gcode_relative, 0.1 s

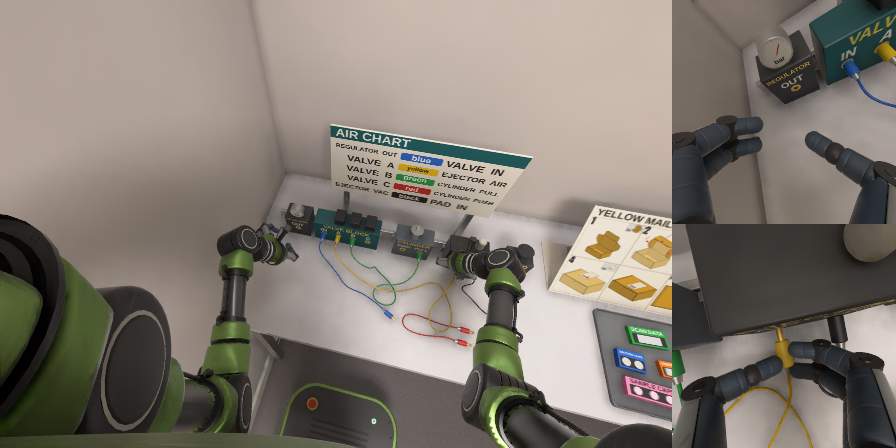R 597 -249 41, 32 -4 -95, -12 -99 1, 5, tips 0 -10 126, 12 12 132, -12 12 131. L 536 297 115, 70 12 -70, -31 -84 -45, 40, tips 0 29 130, 12 -28 130, -12 -28 131. Base. Camera 101 17 964, 52 13 -84, 24 -97 0

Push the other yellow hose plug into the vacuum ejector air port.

T1 G91 G1 X0.5 Y-0.2 Z-0.5 A0.0 B0.0 C0.0 S0.0
T2 G91 G1 X0.0 Y0.0 Z0.0 A0.0 B0.0 C0.0 S40.1
